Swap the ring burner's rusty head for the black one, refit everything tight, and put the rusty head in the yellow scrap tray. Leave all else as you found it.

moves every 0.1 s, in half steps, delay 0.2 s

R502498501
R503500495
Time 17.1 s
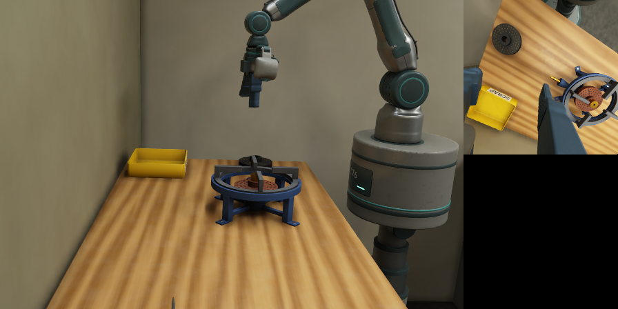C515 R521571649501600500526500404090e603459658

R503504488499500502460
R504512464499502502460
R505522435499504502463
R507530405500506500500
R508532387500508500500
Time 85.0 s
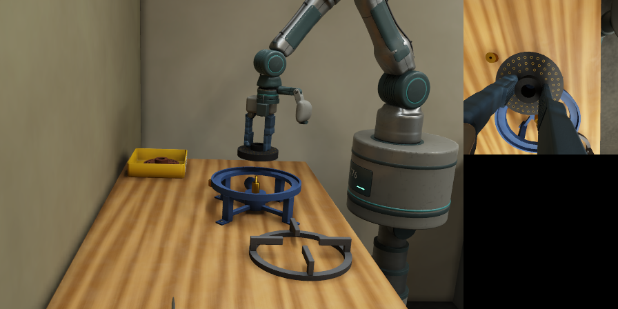C515 R529598614501600501592499462042e593466642

R498496406500450502500
R496496416500456502500
R497496438498468502500
R497494462498480500500
R499494484498490500500
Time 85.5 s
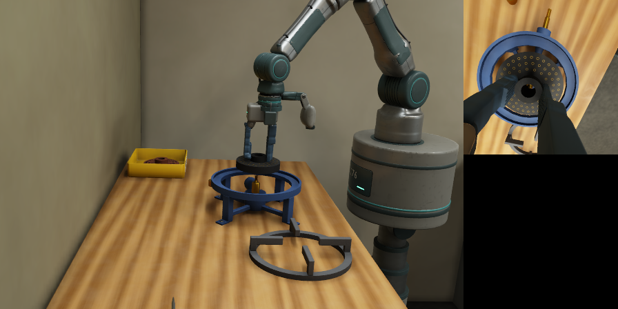C515 R528599589500600501600500506042e591472629

hold
R500494500
R500492502500500502500
hold
hold
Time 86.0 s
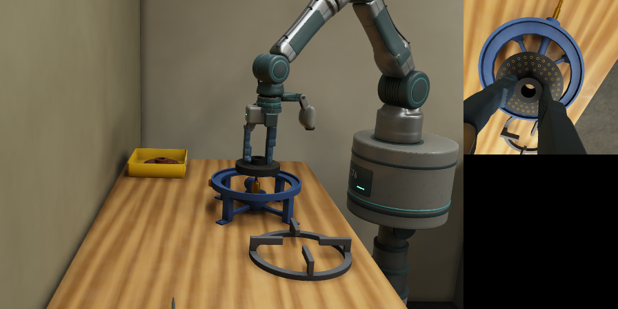C515 R528599585501600500599499513042e590474627

R502492502500500502500
R502494502
R501496504
R499500506
R499512506
R499522504
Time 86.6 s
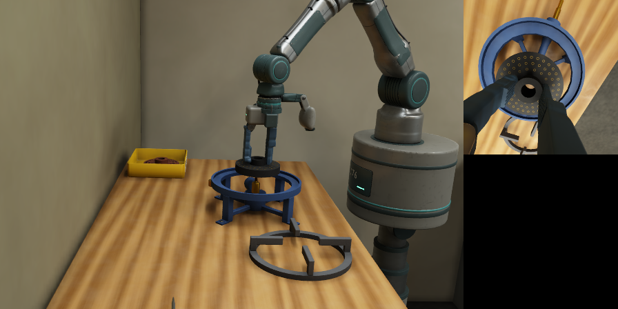C515 R528599585500600500599500513042e590474627

R502530502
R502530502
R502530502
R500528502
R502526502
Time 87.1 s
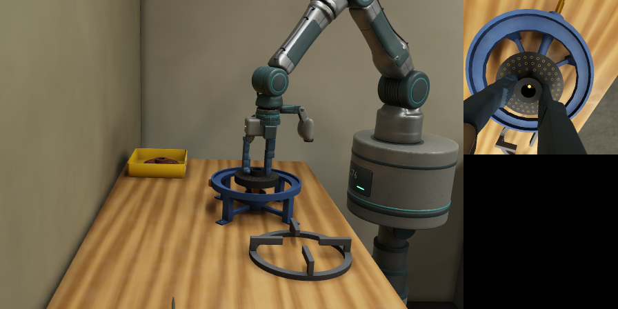C515 R528608586501600500599499513042e587478625

R502522502
R502510502
R502502502
hold
hold
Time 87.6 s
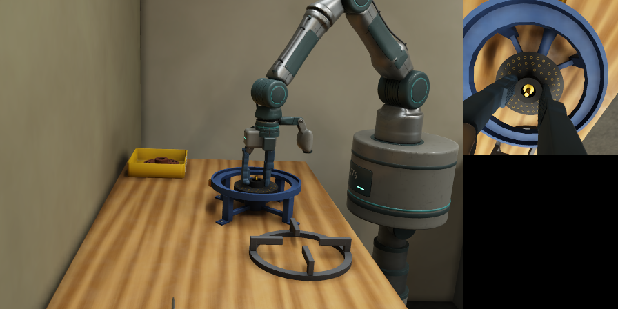C515 R528615586500600500599500513042e583482622

R502500502500500502519
hold
hold
hold
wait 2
R504494503
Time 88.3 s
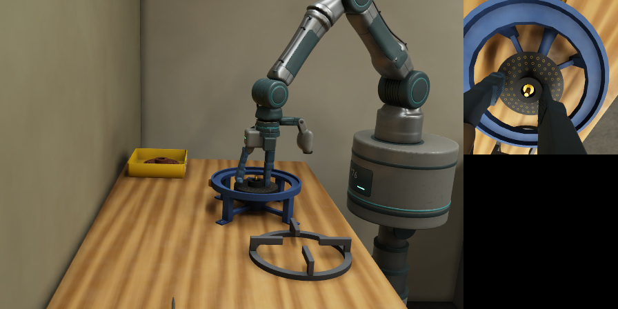C515 R528615586500600500599500513062e583482622

R508488503
R507468505
R505446505
R498436512500496500500
R488446527500488498500
R472464553500476500500
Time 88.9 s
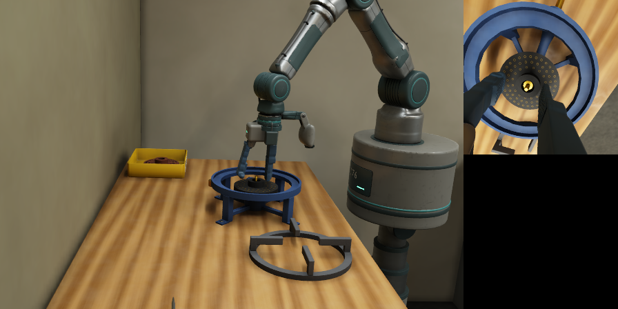C515 R529609586499600500599501513062e586478624

R456482578500464500500
R447494599500454500500
R440498607502448501500
R438500609502446501488
R436506607502446501500
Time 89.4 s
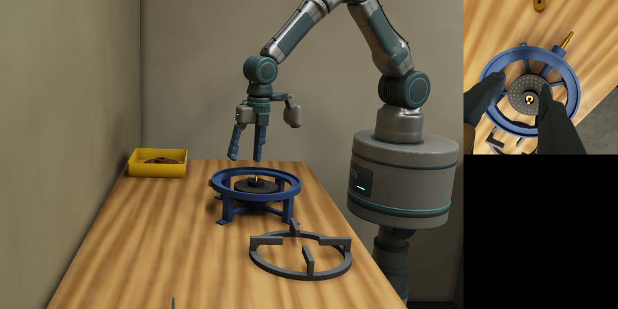C515 R520601601500600499592500538062e585475634

R437524605502446501500
R437552601502446501500
R441572592501452501500
R452582577503460503500
R466570554502470503500
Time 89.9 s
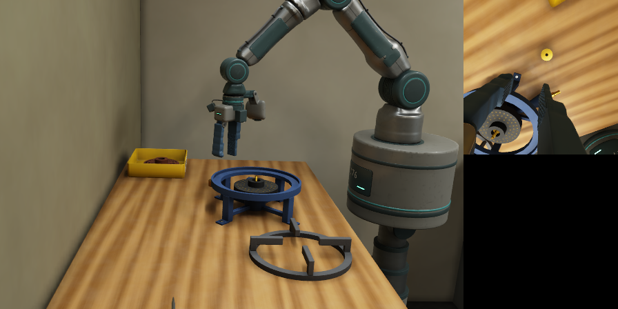C515 R503607629501600499563500578050e574481646

R483548531502482503500
R492522511
R501506502501498502500
hold
R502498499
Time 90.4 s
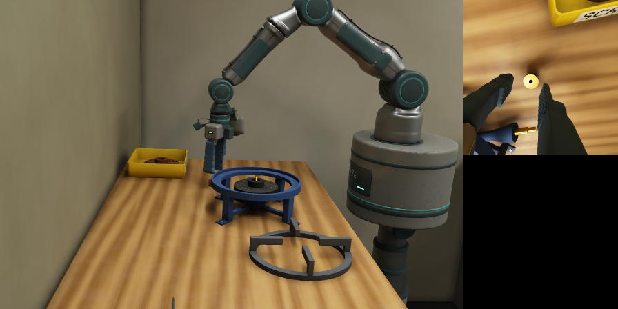C515 R494623642500600500543500590050e563492652

hold
R502504499
R503514496
R503528496
R501540497
R502540499
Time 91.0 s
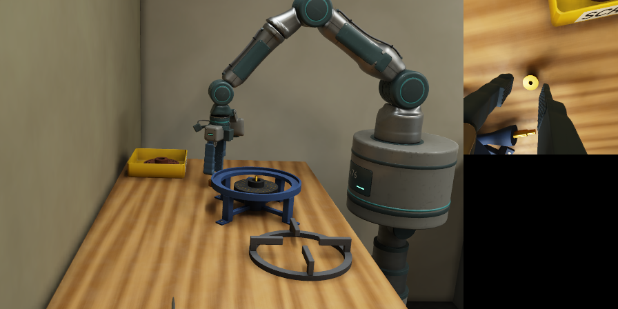C515 R494625642500600500542500591050e563493651

R502526499
R501510497500500500460
R498502492500500500460
R498498492500500500460
R500498496
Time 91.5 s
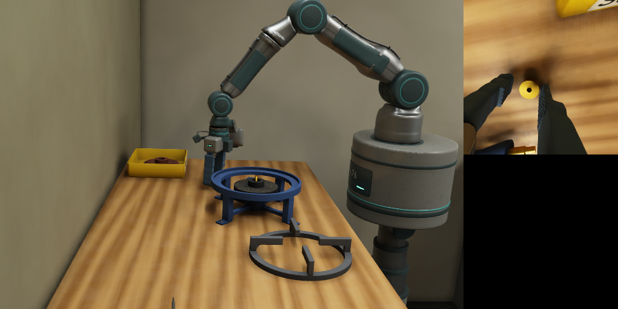C515 R494633641500600500542500591050e559498651

R502496499500500500469
hold
hold
hold
hold
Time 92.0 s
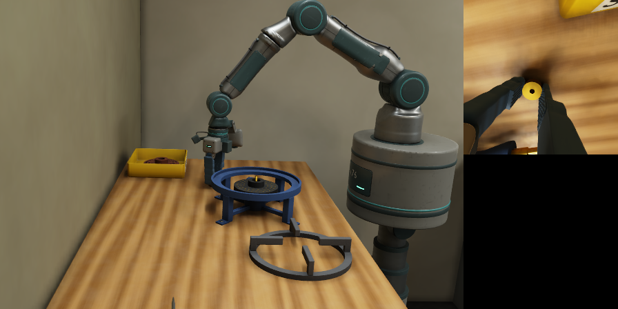C515 R494633640500600500542500591030e559499650

R502490499
R502480499
R505454497
R509430491500496500500
R518412472501486502500
R530408449500478500500
R540408425500470500500
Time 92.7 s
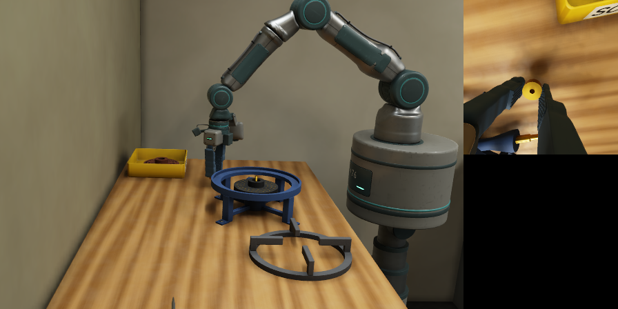C515 R494625639500600500541500591030e563493650

R549414412499462498500
R555434404499458498500
R555458402500458500500
R554480402500458500500
R553492403500458498500
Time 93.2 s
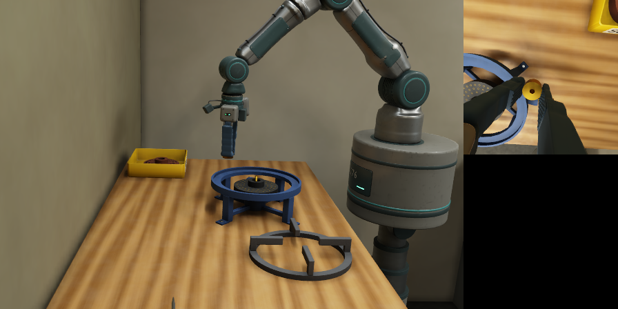C515 R505603620500600500513500599030e577479642

R550498409500458498500
R545500416498462500500
R536508435498472500500
R525518457498480500500
R513524477
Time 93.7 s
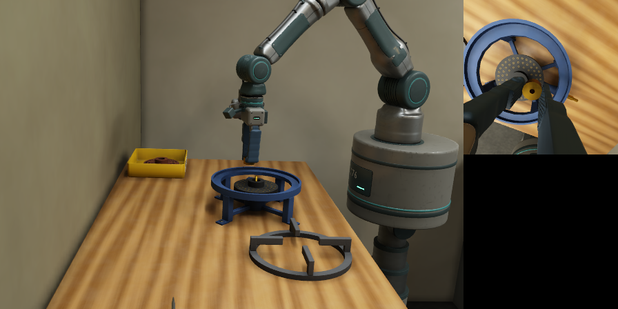C515 R518601595500600501475499597030e584477630

R507522492498496499500
R504512501
hold
R501496503499500502500
hold
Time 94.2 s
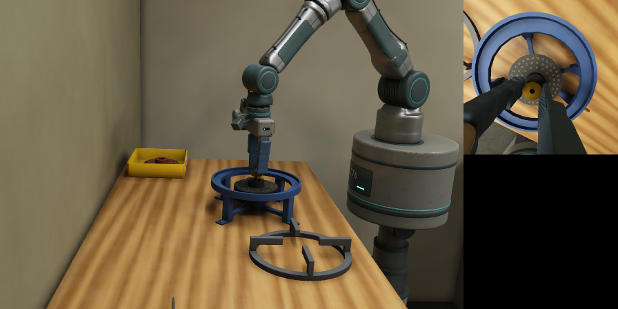C515 R521607588501600500466500594030e583480626

hold
R501496503
hold
R501496504
R500496506
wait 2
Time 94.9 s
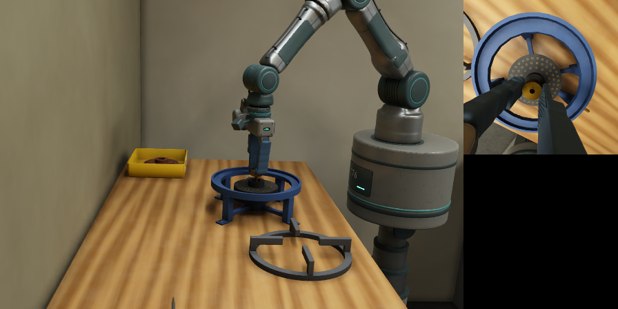C515 R521606588500600500466500594030e584479626

hold
R504496501
hold
R503500503
R503506503
R503510503
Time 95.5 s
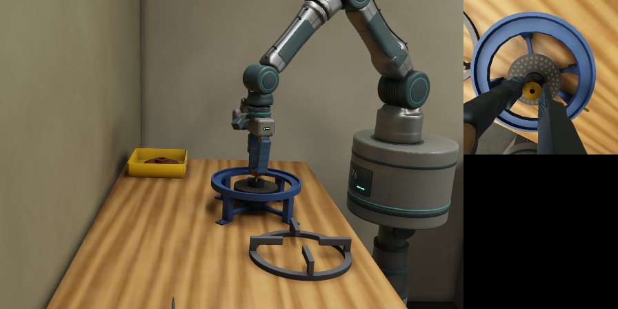C515 R521606589500600500466500594030e584479626

R501512503
R501510503
R503506503
R503504503
hold
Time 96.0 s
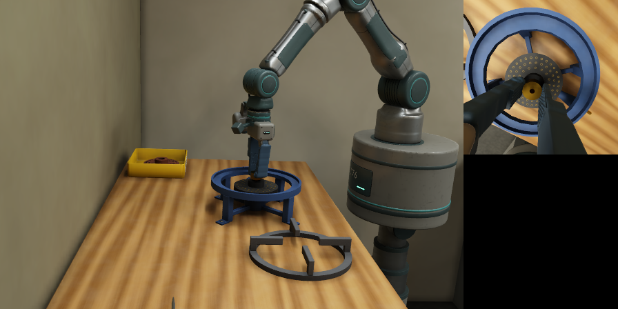C515 R521609589500600500466500594030e583480626

hold
R503504503500514500500
R507504505498532499500
R510504503498562499500
R514504503498590500500
R514504499498604498500
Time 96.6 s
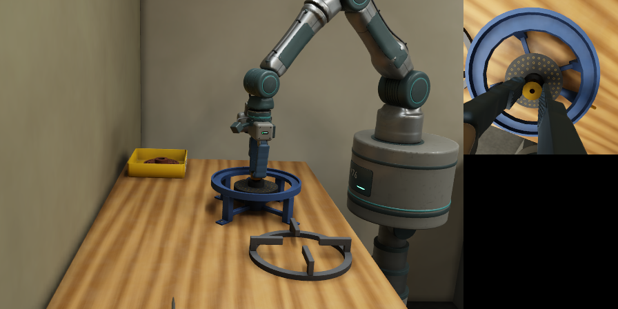C515 R522609589500600500482500598030e583480626

R514504497498608498500
R513504494498610499500
R512504494497612499500
R508504491497612500500
R506502489497612500500
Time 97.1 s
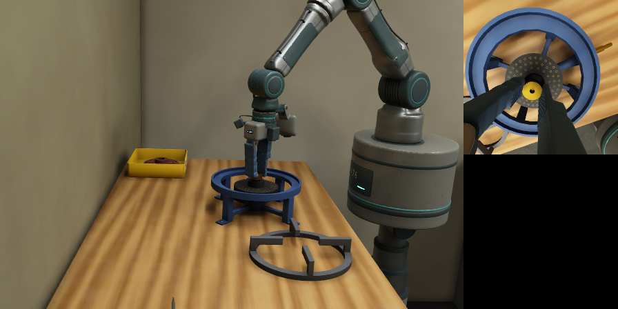C515 R525609588500600501570499571030e584480625

R503502490496610500500
R501502490496610501500
R499502490496612502500
R495502491498612502500
R494502494498610501500
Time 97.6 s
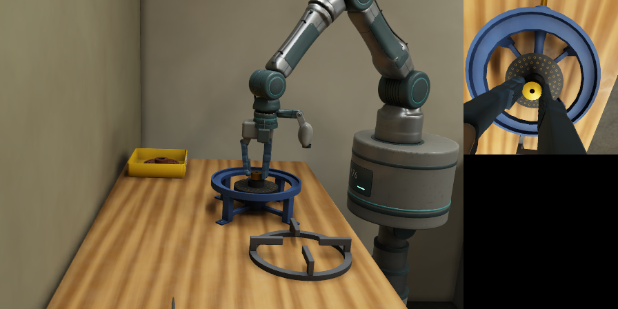C515 R526609584501600501597500478030e585480623

R491502496498610501500
R490502498499612501500
R489502502499612502500
R488500503499612502500
R488500506498612502500
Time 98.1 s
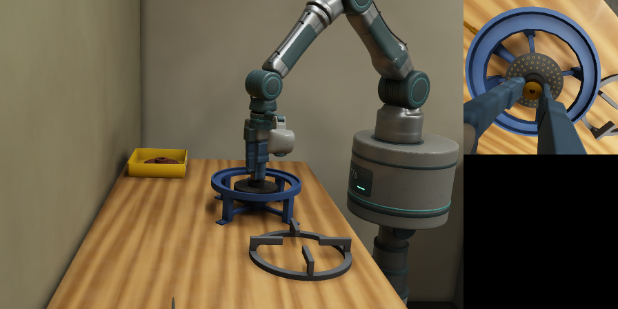C515 R523609582501600501532500405030e583482622

R490500510498612502500
R490500512498610502500
R493500514499610503500
R494500516498612501500
R497500517500612500500
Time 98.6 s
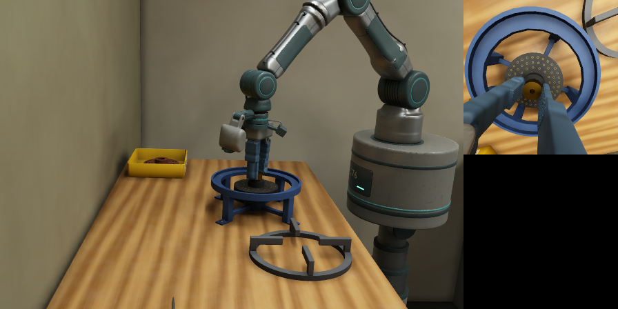C515 R520609582501600500436500423030e582483622

R500500519500610500500
R504500519500610500500
R505500517500610500500
R509500516500610500500
R510498514500602500500
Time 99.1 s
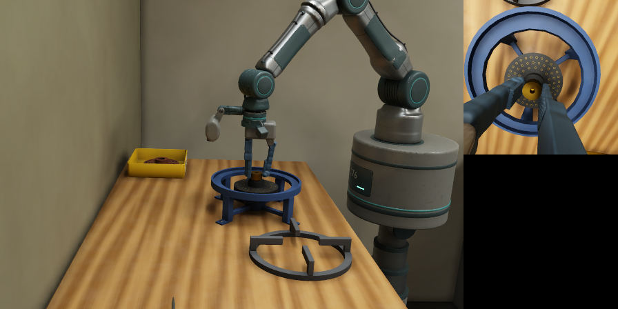C515 R519609586500600500401500514030e581483624

R510498511500576500500
R506498508500546500500
R504498504500522500500
hold
hold
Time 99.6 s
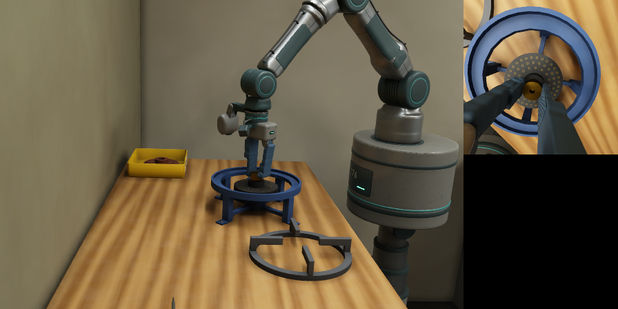C515 R520609588500600500432500574030e582481625

R503500503500500500516
hold
hold
hold
R500496503499496501500
R495496503500486500500
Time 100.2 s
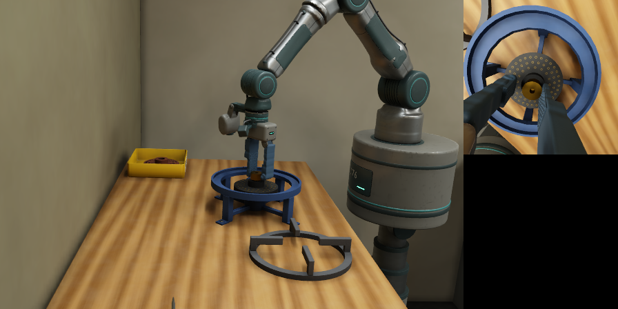C515 R520610588500600501434500575046e582482625

R489496503500470500500
R489496497500440500500
R492496491500410500500
R495496486500396500500
R499498483500392500500
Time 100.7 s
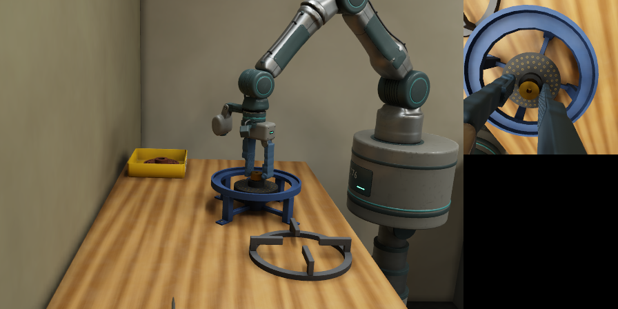C515 R518610588500600500417500556046e581482625

R502498481500390500500
R506498484500390502500
R509496485500390502500
R514496488500390500500
R517498490500390500500
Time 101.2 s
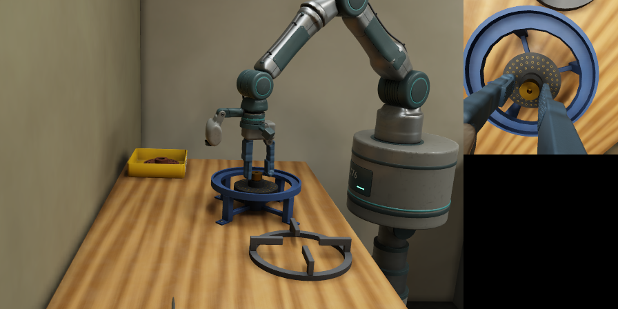C515 R518610583500600501408500461046e581484623

R519498493500390500500
R520496497500392500500
R519496499500392500500
R519498505500390500500
R520498509500390500500
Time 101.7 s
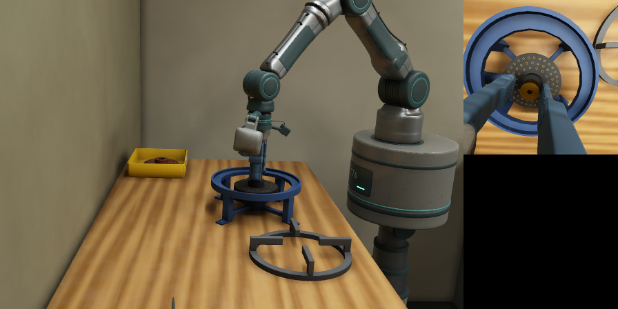C515 R522609581500600500485500401046e583483621

R518496511500390500500
R516496512502390501500
R512498517503392500500
R511498519502392499500
R505498522500390500500
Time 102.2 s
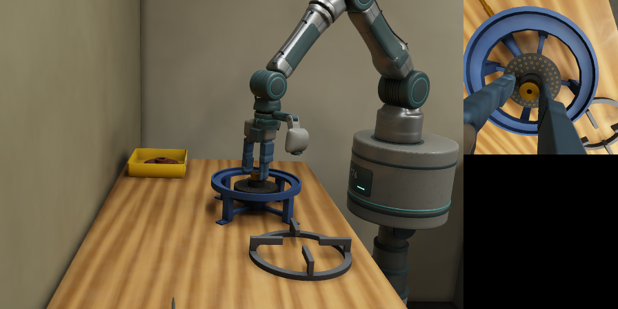C515 R526609582499600500576500435046e585480622

R503496522500390500500
R498498520502390500500
R494498519502390500500
R490498518502390501500
R488496516502392501500
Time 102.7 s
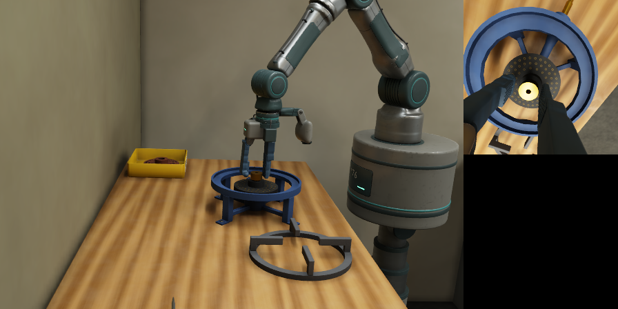C515 R527609587500600500595500531046e585479625

R487496512502392501500
R487498510500398500500
R490498507500426500500
R495498504501456502460
R497496496500478502460
